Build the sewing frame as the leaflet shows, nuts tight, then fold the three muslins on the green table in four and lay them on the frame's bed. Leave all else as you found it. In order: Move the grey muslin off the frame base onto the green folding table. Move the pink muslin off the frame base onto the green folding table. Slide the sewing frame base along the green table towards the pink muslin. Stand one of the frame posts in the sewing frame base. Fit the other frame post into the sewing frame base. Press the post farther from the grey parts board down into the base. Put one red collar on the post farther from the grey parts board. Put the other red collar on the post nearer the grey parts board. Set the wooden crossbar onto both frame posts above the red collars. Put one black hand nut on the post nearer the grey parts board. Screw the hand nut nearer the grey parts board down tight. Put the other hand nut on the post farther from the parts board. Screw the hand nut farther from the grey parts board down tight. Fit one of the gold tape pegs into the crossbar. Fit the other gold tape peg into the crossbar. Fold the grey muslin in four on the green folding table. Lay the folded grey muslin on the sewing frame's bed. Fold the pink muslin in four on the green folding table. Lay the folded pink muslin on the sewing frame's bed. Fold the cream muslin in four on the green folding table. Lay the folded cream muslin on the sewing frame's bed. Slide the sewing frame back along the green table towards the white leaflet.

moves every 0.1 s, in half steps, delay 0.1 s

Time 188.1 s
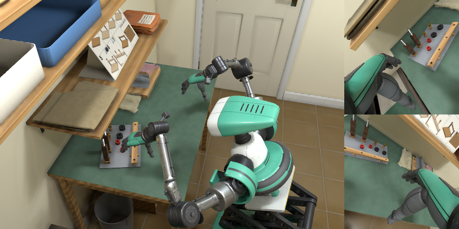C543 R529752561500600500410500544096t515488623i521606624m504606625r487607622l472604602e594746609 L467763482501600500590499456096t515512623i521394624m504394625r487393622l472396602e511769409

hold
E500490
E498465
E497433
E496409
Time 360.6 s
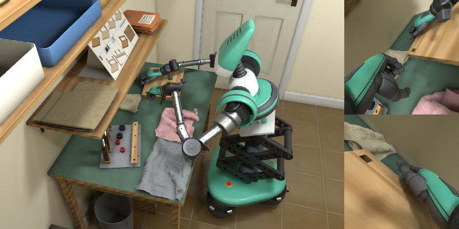C543 R463824674462593500407462498000t565596580i523580604m504584611r487578606l469567591e577803715 L481799608488598512569518430042t515482624i521425626m504425625r487425622l473422609e525796512

R485492505
R485492507l500501500
R487494508l500501499
R494498511
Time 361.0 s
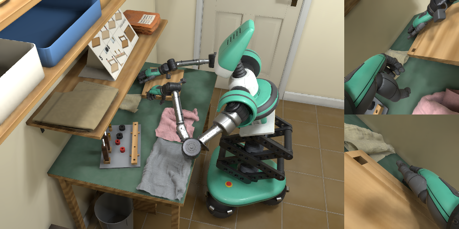C543 R460823675463593500407463498000t565596580i523580604m504584611r487578606l468568592e575803714 L481799608487598512569518430042t515482624i521425626m504425625r487425622l473422609e524796512

R499500516
R502500526
R503500532
R506500538
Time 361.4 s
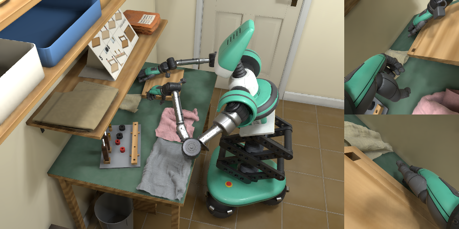C543 R460823679462593500407462498000t565596580i523580604m504584611r487578606l468569591e576802715 L481799608488598512569518430042t515482624i521425626m504425625r487425622l473422609e524796512

R507500541
R510498547
R512498547
R511500543
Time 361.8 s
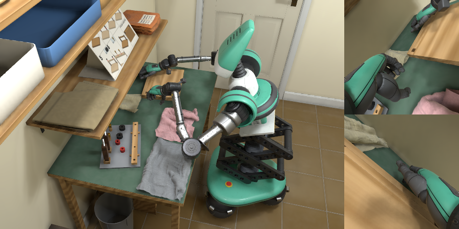C543 R461823688462593500407462498000t565596580i523580604m504584611r487578606l468569591e580800718 L481799608488598512569518430042t515482624i521425626m504425625r487425622l473422609e525796512

R509500531
R505500515
hold
hold
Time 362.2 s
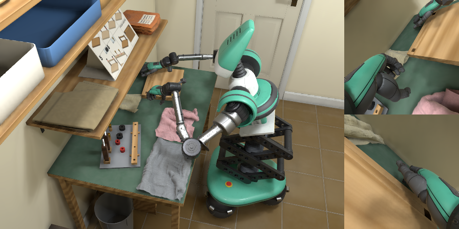C543 R463823693462593500407462498000t565596580i523580604m504584611r487578606l468569591e583799720 L481799608488598512569518430042t515482624i521425626m504425625r487425622l473422609e525796512

R508500497
R515502495
R523502492
R529502491
R533500491e527490514
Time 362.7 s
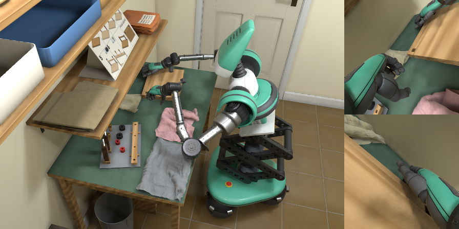C543 R465823692462593500407462498000t565596580i523580604m504584611r487578606l468569591e585799721 L481799608488598512569518430042t515482624i521425626m504425625r487425622l473422609e525796512

R535500488
R536502486l501496499
R541502481
R543502479i501494499
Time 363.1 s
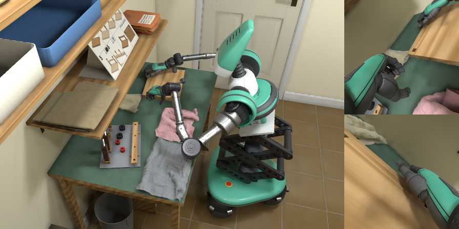C543 R471823691462593500407462498000t565596580i522585606m504584611r487579606l467574592e590797724 L481799608488598512569517430042t515482624i521425626m504425625r487425622l473422609e524796512

R543502477i501493499r500499499l502492498
R541504477i501492498l502491498
R541504477i501492498l502491497
R542504475i501491497l502490497
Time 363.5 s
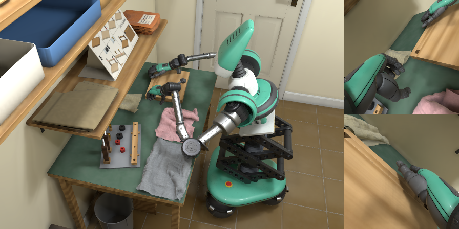C543 R478823689463593501407463498000t565596580i523585606m504584611r487578606l468573592e595796725 L481799608488598512569517430042t515482624i521425626m504425625r487425622l473422609e524796512

R542504473i501491497
R535504476i501491497l501491497
R527504479
R520504485l501493498
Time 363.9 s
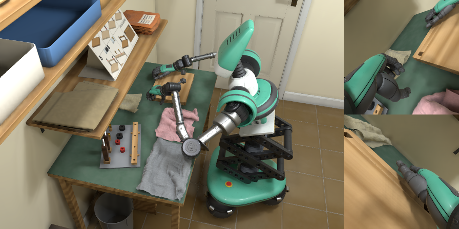C543 R484823686463593501407463498000t565596580i523581605m504584611r487578605l468568590e599794726 L481799608488598512569517430042t515482624i521425626m504425625r487425622l473422609e524796512

hold
hold
Rl501496500
Rl501497500
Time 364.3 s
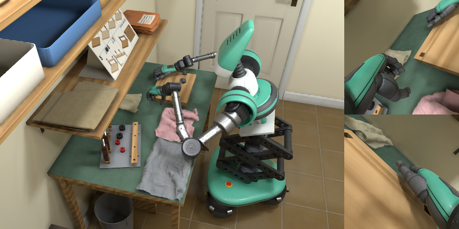C543 R486823685463593500407463498000t565596580i523579604m504584611r487578605l468566590e600794727 L481799608488598512569517430042t515482624i521425626m504425625r487425622l473422609e525796512

R507504493498500500500i500496499l501498501
R505504495l501500501
Ri500498499
Rl500501501
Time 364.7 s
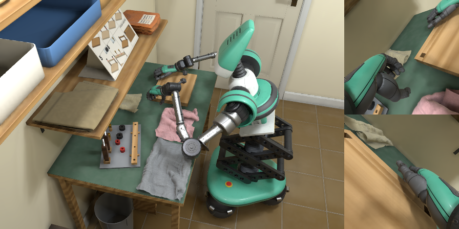C543 R486823684463593500407463498000t565596580i524577604m504584611r487578605l469564590e601794727 L481799608488598512569518430042t515482624i521425626m504425625r487425622l473422609e525796512

Ri500499500l499502501
Ri499500500l499503501
Ri499501501
R498500500l500502500
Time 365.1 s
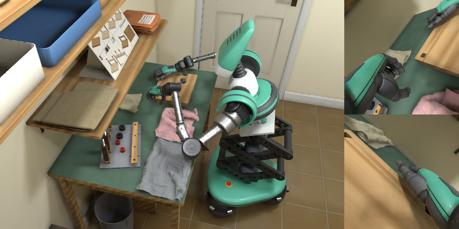C543 R486823684463593500407463498000t565596580i523577604m504584611r487578605l469567591e601794727 L481799608488598512569518430042t515482624i521425626m504425625r487425622l473422609e524796512

R488498502i500501501l500501500
R482496501i500502501
R485496496
R490498489
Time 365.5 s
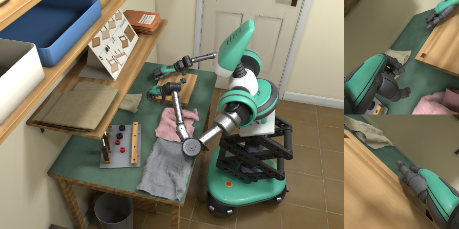C543 R484823684463593499407463498000t565596580i523579605m504584611r487578605l469568591e599795726 L481799608488598512569518430042t515482624i521425626m504425625r487425622l473422609e524796512

R493498483
R494498477
R493498473
R494500477
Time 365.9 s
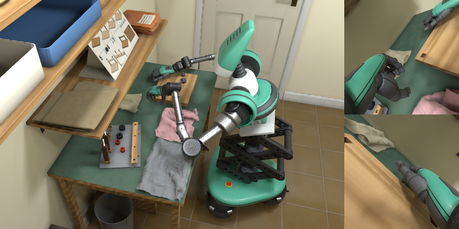C543 R483823680463593500407463498000t565596580i523580605m504584611r487578605l469568591e596797725 L481799608488598512569518430042t515482624i521425626m504425625r487425622l473422609e524796512

R498500486
hold
hold
R508500499
R515502495
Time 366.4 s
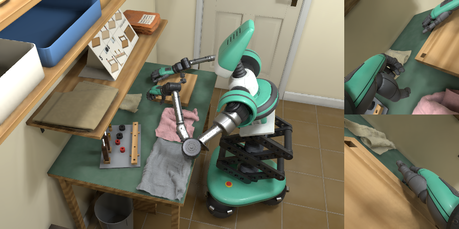C543 R482823678463593500407463498000t565596580i523580605m504584611r487578605l469568591e594799724 L481799608488598512569518430042t515482624i521425626m504425625r487425622l473422609e524796512

R525502492e517488507
R531502491
R535500490
R537502488
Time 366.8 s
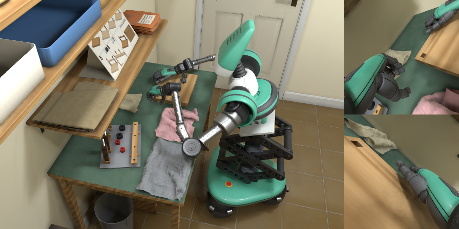C543 R486823676462593500407462498000t565596580i523582606m504584611r487578605l469569591e597797725 L481799608487598512569518430042t515482624i521425626m504425625r487425622l473422609e525796512

R542502483i501495498
R545502478i501493497
R547502478i501491497l500494499
R545502476i501490496
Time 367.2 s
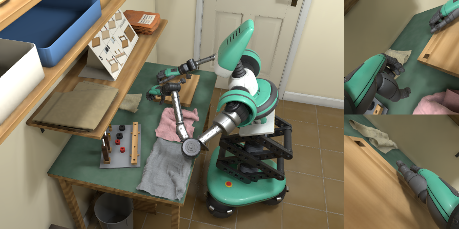C543 R492823675463593501407463498000t565596580i522587607m504584611r487578606l468573591e601795726 L481799608488598512569517430042t515482624i521425626m504425625r487425622l473422609e525796512

R545504476i501489496l501493499
R545504476i501489495l501493499
R545504476i501488495
R542504475l501493499
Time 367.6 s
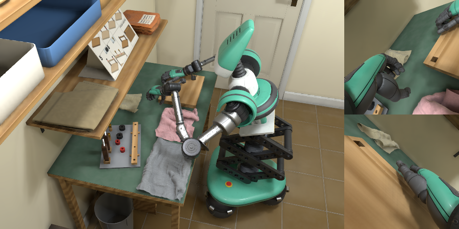C543 R499823672463593501407463498000t565596580i523584606m504584611r487578605l468570591e605793727 L481799608488598512569517430042t515482624i521425626m504425625r487425622l473422609e525796512

R537504478i501489495l501494500
R531504479
R522504484i501490495
hold
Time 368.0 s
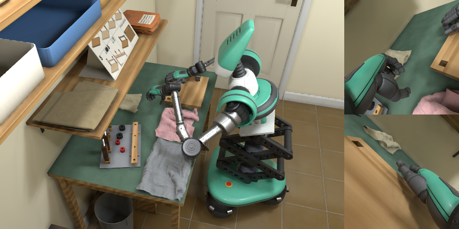C543 R505823669463593501407463498000t565596580i523581605m504584611r487578605l468568590e608792728 L481799608488598512569517430042t515482624i521425626m504425625r487425622l473422609e525796512

Rl501497501
hold
hold
Ri500493497l501500502
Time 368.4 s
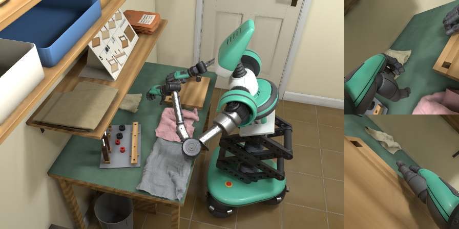C543 R506823668463593501407463498000t565596580i524579604m504584611r487578605l468566590e608792728 L481799608488598512569517430042t515482624i521425626m504425625r487425622l473422609e525796512

Ri499494497
Ri499495498l500501501
Ri499497500l500501500
R498498500i500498500l499502500
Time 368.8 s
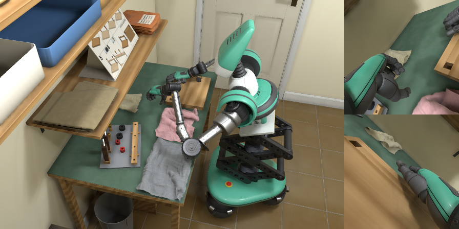C543 R506823667463593500407463499000t565596580i523576602m504584611r487578605l469566592e608792728 L481799608488598512569517430042t515482624i521425626m504425625r487425622l473422609e525796512

R490498502i500499501
R485496505i500500501l499502499
R487492504i500504502
R492488503i500505502
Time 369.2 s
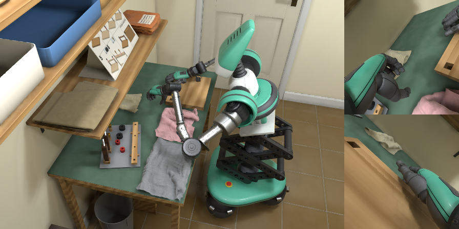C543 R505823668463593500407463498000t565596580i523575603m504584611r487578605l468568591e607793728 L482799608487598512569518430042t515482624i521425626m504425625r487425622l473422609e525796512

R498486500
R500484500
R500484500
R500490500
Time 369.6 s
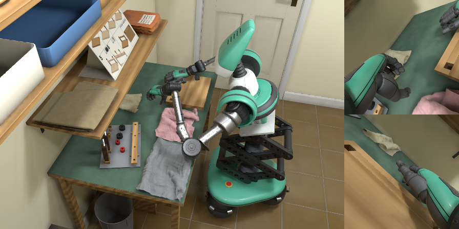C543 R504821668462593500407462498000t565596580i523580605m504584611r487578605l468569591e606793728 L481799608487598512569518430042t515482624i521425626m504425625r487425622l473422609e525796512

hold
hold
R500496500 L500498500
R500486500e500494498 L502486500e501498506
R502470498e505488493 L502470500e508486509
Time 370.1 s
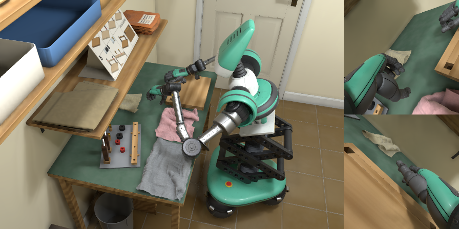C543 R503819668462593500407462498000t565596580i523580605m504584611r487578605l468569591e606792728 L481799608488598512569518430042t515482624i521425626m504425625r487425622l473422609e525796512

R502454500500500502500e510480486 L504452499500498502500e516468510
R504444499e513476482 L504442497e518454509
R502438500e509474482 L504438499500500502500e516452512
R500448500500500500500e509472482 L500448500e515454508
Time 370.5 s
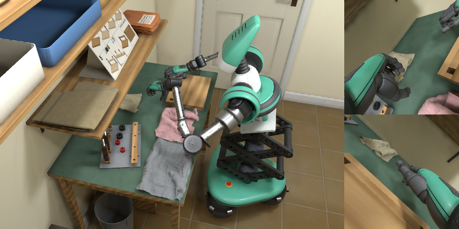C543 R504810668461592500408461498000t565596580i523580605m504584611r487578605l468569591e608788726 L482790608487598513570518431042t515482624i521425626m504425625r487425622l473422609e527790514

R498458500e510470484 L498458500e517456505
R500462500e510470484 L498462500e519456503
R500458500e509470482 L500458500e517456505
R500458500e509470482 L500458500e517456505
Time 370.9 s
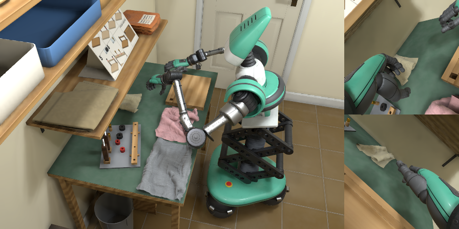C543 R504800668462592500408462498000t565596580i523580605m504584611r487578605l468569591e609782722 L482779608486598513569519430042t515482624i521425626m504425625r487425622l473422609e530780516

R500462500e509472482 L500462500e517456505
R500464500e509474482 L498466500500500498500e517460505
R500468500e509478480 L498468500e515462508
R500476500500500498500e511482478 L498476500e519468507
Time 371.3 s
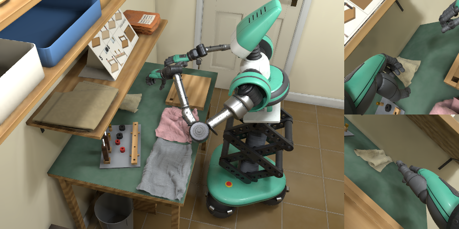C543 R504792668462592500408462498000t565596580i523580605m504584611r487578605l468569591e611776719 L482771608487598513569518430042t515482624i521425626m504425625r487425622l473422609e533771517

Re509496478 Le515484506
R500500500 L500500500
L500506500500500498500
hold
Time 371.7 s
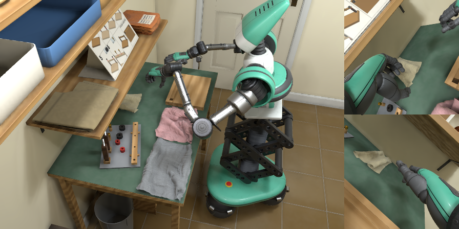C543 R504789668463593499407463498000t565596580i523580605m504584611r487578605l468569591e613775715 L482769608487598513569518430042t515482624i521425626m504425625r487425622l473422609e536767518

hold
hold
Rt505494504i500502505m500501501
Rt512469520i499509514m500504504r500503504l500501502
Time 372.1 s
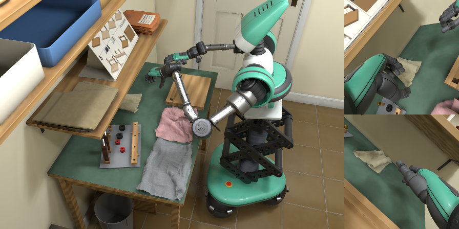C543 R503790668463593500407463498000t565596580i523580605m504584611r487578605l468569591e613775715 L481769608488598513569517430042t515482624i521425626m504425625r487425622l473422609e536768518

Rt500437538i498520518m500509508r500511511l502508510
Rt466414541i498525512m500515511r501517514l503521514
Rt446421526i499512506m500515509r501521511l503533508
Rr501518505l502526501
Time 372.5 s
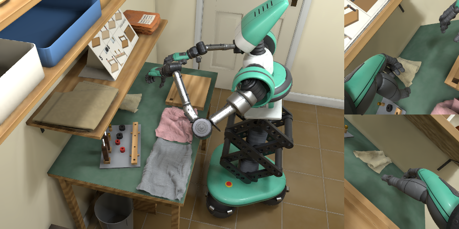C543 R503789668463593500407463498042t567540616i522602624m504594620r487589616l469578601e613775715 L481769608488598513569517430042t515482624i521425626m504425625r487425622l473422609e536768518

R500498500t476474497i500499500m500507502
Rt487490497
hold
Rl501500500
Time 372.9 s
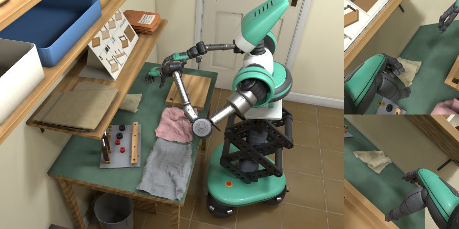C543 R503789668462593500407462498096t520489623i521602625m504606625r488607621l471604602e613775715 L482769608488598513569517430042t515482624i521425626m504425625r487425622l473422609e536768518

Rl501500500
L500498500
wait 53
R500500502 L502500500500496500500t500502500i500498500m500498500r500497500l500498500
R503500504 L504500497502494502500i500497500m500497500
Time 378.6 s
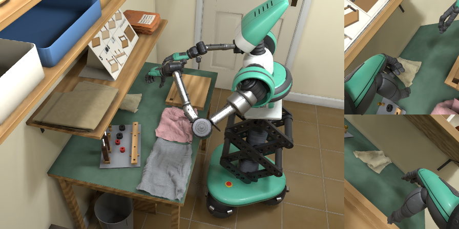C543 R503789668462593500407462498096t515488623i521602625m504607625r488607621l472604602e613775715 L481769608488598513569517430042t515482624i521425626m504425625r487425622l473422609e536767518

R503500508500498498500 L506500497504492501500l500498500
R503500508500496498500 L506498497506490501500
R504500510502496500500 L508500497506486499500
R506502511502496500500 L510500496508484499500
